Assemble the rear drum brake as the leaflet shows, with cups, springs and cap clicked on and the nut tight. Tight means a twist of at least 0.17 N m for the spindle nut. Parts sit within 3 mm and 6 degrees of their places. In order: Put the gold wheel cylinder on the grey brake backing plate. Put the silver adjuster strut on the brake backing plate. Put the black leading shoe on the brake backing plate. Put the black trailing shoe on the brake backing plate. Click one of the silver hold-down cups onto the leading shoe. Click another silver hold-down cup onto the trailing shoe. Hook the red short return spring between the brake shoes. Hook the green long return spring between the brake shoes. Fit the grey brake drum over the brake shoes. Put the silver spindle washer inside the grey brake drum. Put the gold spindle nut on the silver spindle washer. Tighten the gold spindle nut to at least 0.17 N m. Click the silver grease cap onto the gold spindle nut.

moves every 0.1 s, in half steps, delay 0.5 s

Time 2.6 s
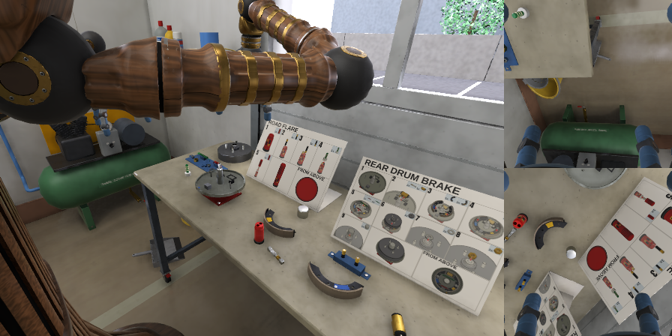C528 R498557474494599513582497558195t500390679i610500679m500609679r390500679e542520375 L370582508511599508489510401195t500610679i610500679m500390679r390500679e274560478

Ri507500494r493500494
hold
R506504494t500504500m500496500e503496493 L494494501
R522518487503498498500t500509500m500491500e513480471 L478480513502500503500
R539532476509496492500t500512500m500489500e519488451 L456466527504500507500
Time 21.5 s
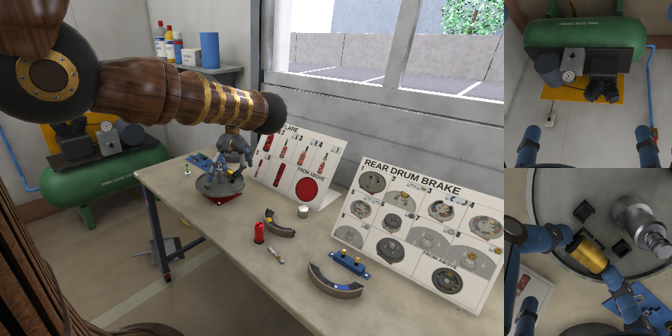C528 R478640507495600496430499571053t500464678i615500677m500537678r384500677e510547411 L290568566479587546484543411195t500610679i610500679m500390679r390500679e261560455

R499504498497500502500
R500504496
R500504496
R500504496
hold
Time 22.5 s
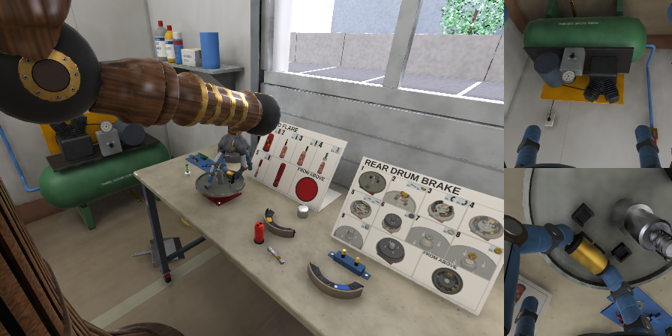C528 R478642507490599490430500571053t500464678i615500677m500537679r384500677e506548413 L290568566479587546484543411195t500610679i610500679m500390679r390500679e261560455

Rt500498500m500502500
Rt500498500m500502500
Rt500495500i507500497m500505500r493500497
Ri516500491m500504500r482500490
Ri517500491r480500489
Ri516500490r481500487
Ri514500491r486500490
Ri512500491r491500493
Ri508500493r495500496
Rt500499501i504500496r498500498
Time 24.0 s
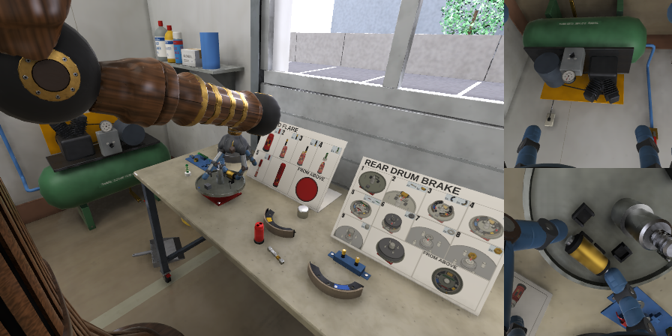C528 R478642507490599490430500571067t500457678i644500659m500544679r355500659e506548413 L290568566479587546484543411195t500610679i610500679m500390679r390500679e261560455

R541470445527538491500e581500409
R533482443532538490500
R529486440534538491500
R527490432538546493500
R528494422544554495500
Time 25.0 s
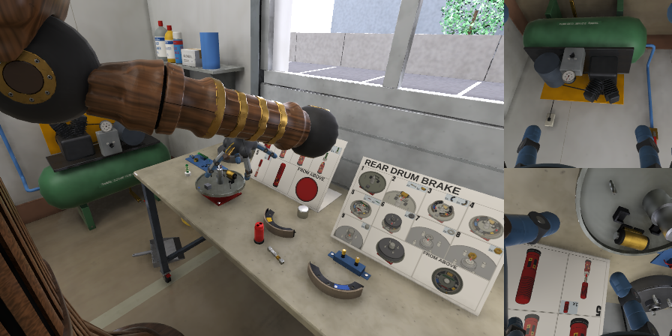C528 R493628488508595531473472592087t500446679i646500657m500554679r354500657e536553369 L290568566479587546484543411195t500610679i610500679m500390679r390500679e261560455

R524516401512580535500e433590398
R521520400511580533500e422586402
R519524397511580533500e436558410
R518526398501580537500e448540426
R518530398491576543500e440542447
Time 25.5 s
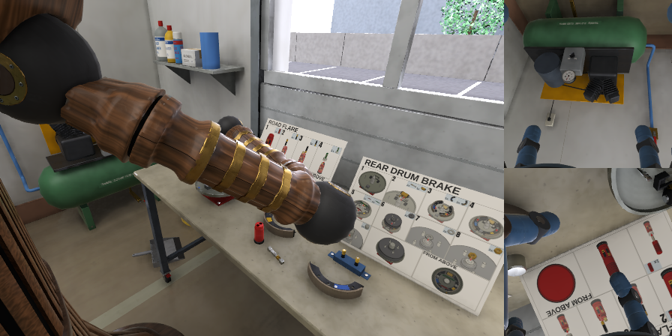C528 R501627462521587545544450575087t500446679i646500657m500554679r354500657e528579333 L290568566479587546484543411195t500610679i610500679m500390679r390500679e261560455

R516536399482574548500e432548464
R513542398476572552500e431546479
R508546397475566548500e450526472
R505552396477558540500e479498450
R501552417483540526500e506478447
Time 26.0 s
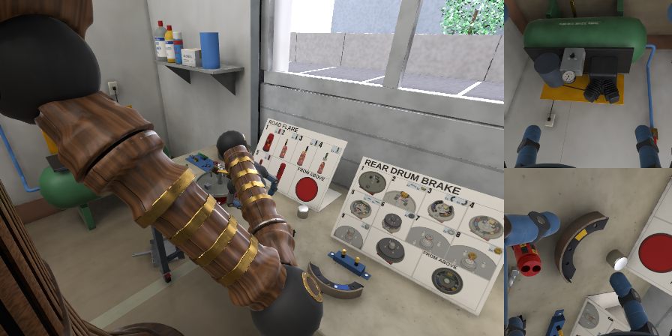C528 R506633435522591536595471515087t500446679i646500657m500554679r354500657e510595309 L290568565479587546484543411195t500610679i610500679m500390679r390500679e261560455

R500550451489522513500e509480464
R500534477494508506500
R500514493
hold
hold
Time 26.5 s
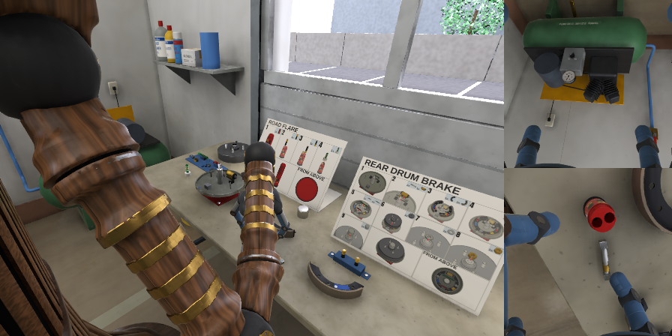C528 R508645407498599514590508456087t500446679i646500657m500554679r354500657e498599296 L290568566479587546484543411195t500610679i610500679m500390679r390500679e261560455

R504512491500498500500
R507522489500496500500
R506526491
R505526497501496502500
R514516503500490500500
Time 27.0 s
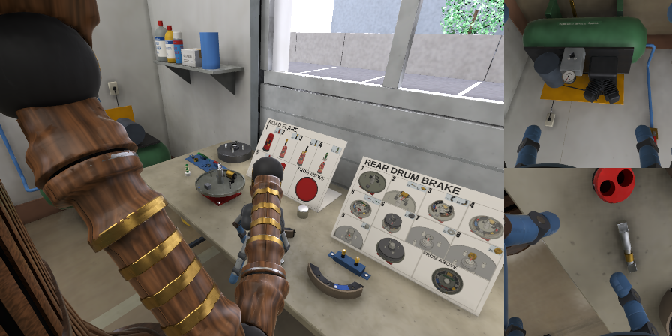C528 R508650404494599511586510451087t500446679i646500657m500554679r354500657e499598294 L290569566479587546484543411195t500610679i610500679m500390679r390500679e261560455

R523504507500484500500
R525498506498480501500
R522500505498480501500
R518500506498480501500
R516500507498480501500
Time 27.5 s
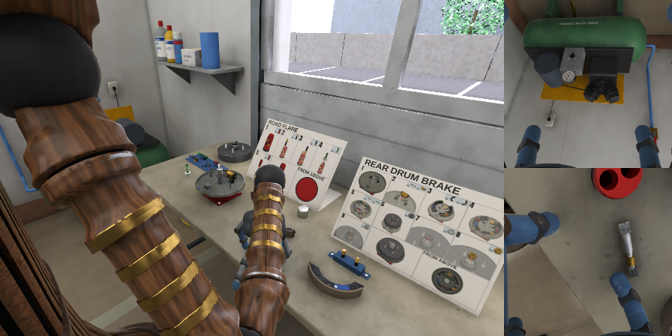C528 R509656402493599511588511454087t500446679i646500657m500554679r354500657e499598293 L290568566479587546484543411195t500610679i610500679m500390679r390500679e261560455

R515498510498480501500
R513498511497482499500e531482521
R512498512497482499500e531482521
R509498511498482501500
R505486504500488500500
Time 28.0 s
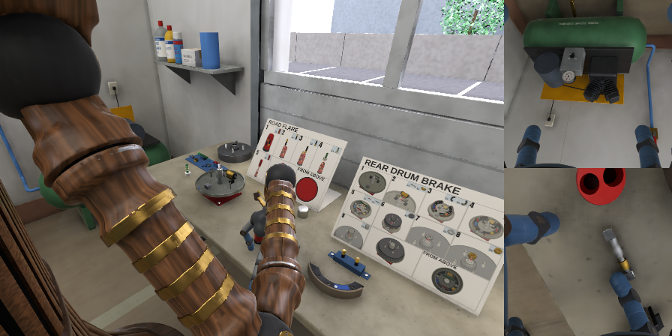C528 R515657405491599507595511471087t500446679i646500657m499553679r354500657e507594298 L290568566479587546484543411195t500610679i610500679m500390679r390500679e261560455

R503474498
R510478501503498493500
R519490507504496488500
R522496510503496486500
R521496508502496487500
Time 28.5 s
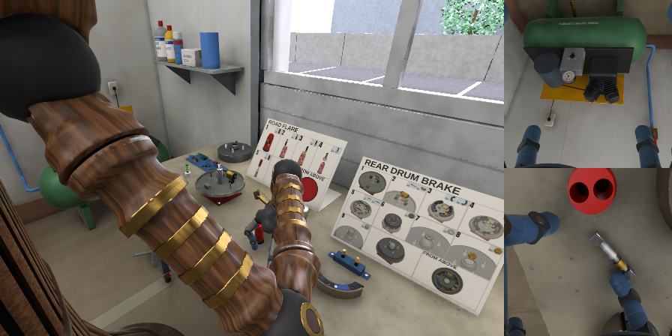C528 R518656408489599503599511488087t500446679i646500657m499553679r354500657e514589303 L290568566479587546484543411195t500610679i610500679m500390679r390500679e261560455

R512496504502498492500
hold
hold
hold
R501500497
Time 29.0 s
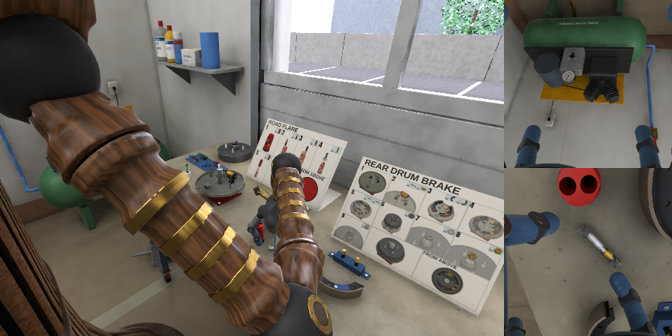C528 R523652410498600505600502492087t500446679i646500657m499553679r354500657e516587303 L290568566479587546484543411195t500610679i610500679m500390679r390500679e261560455

hold
R501502497
hold
hold
hold
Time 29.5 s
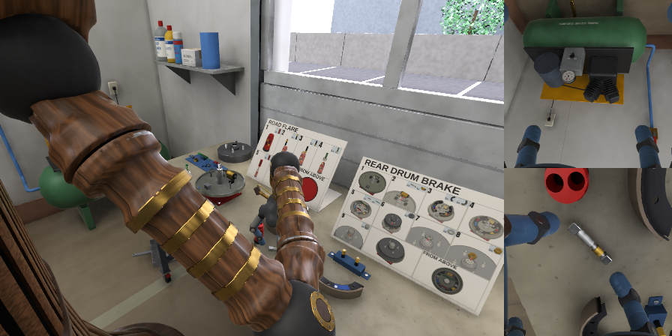C528 R524652411500600505600500492087t500446679i646500657m499553679r354500657e516587303 L290568566479587546484543411195t500610679i610500679m500390679r390500679e261560455

R504510500500506500500
R507520500500510500500e497506507
R505524501500508500500
R502522499t500503500m501497500
R501514497t500509500m501491500
R501506497t500502499m500497499
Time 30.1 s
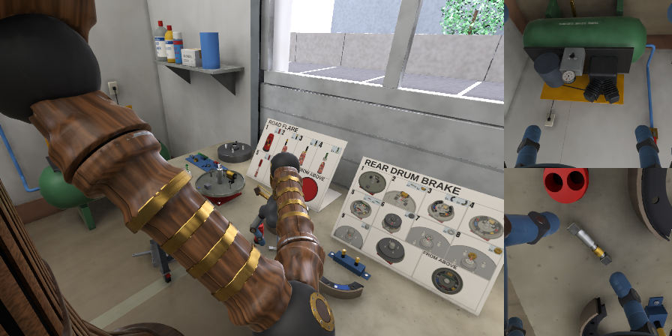C528 R524653411500600505600500490087t500446679i646500657m499553679r354500657e516588303 L290568566479587546484543411195t500610679i610500679m500390679r390500679e261560455

Rt500505498i497500503m500492498r503500503
Rt500504500i500500501m500496500r499500500
Rt500503501
Rt500499500m500499500r500500499
Rt500503498i496500503m500493497r503500502
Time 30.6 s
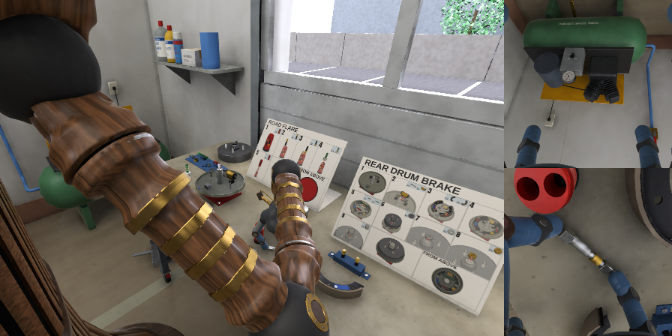C528 R525658411501600505599500487076t500452679i646500657m500548679r354500657e515589304 L290568566479587546484543411195t500610679i610500679m500390679r390500679e261560455

Rt500508497i493500506m500487495r506500505
Rt500509497i492500506m500487496r507500505
Rt500510497i492500506m500487496r506500505
R499498498i492500506r504500503
R499496498i492500505r502500501
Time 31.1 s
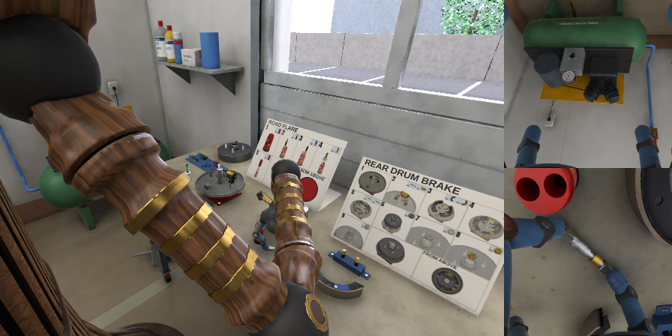C528 R525658411501600505599500487073t500453678i645500659m500545678r358500661e514589304 L290568566479587546484543411195t500610679i610500679m500390679r390500679e261560455

Ri492500505r502500501
Ri492500505r502500501
Ri492500505r505500503
Ri491500505r506500503
R499492498
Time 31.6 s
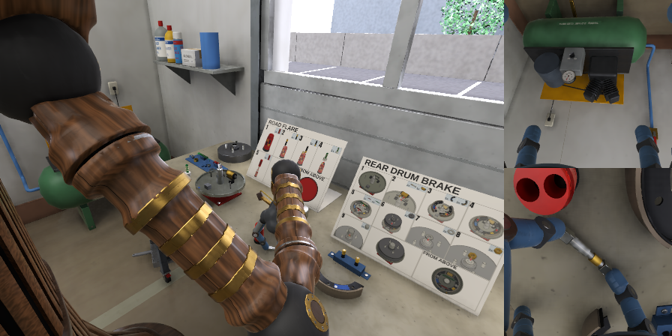C528 R525658411501600505599500487071t500454678i632500668m500544678r369500670e514589304 L290568566479587546484543411195t500610679i610500679m500390679r390500679e261560455

R499480498i495500502r504500502
R501466497500498500500i496500502r505500503
R501454497502494499500
R496434505505484492500e525472499
R488410514510470485500e538458501
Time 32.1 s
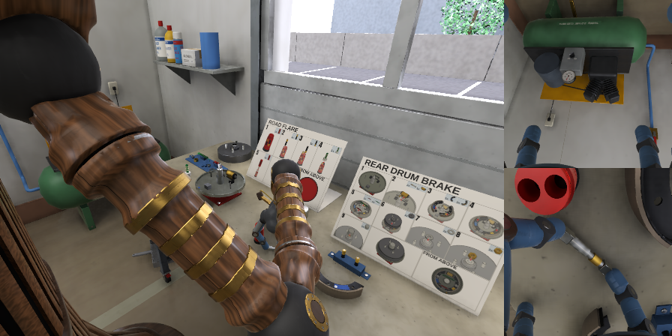C528 R525657411501600505599500487071t500454678i620500675m500544678r376500673e515589304 L290568566479587546484543411195t500610679i610500679m500390679r390500679e261560455

R478398530513458478500e544452506
R469402545516450472500e545452517
R459412560515444470500e548452536
R453424573509438473500e552448559
R449436582504434479500e554442582
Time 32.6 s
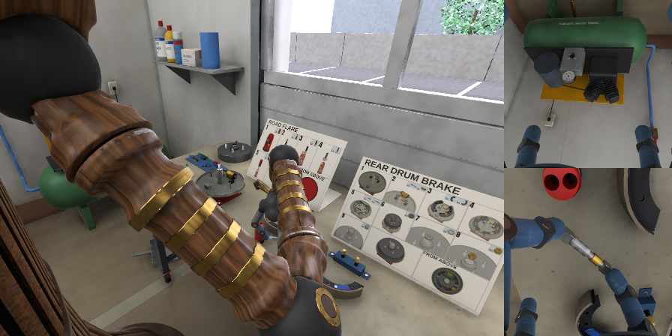C528 R524642413506599509600494500071t500454678i616500677m500544678r381500676e520583303 L290568566479587546484543411195t500610679i610500679m500390679r390500679e261560455

R448448588497432483500e551438600
R447458593493430485500e543436614
R443468595493428485500e534436617
R443476595493428485500e521440616
R441484596495428484500e509442616
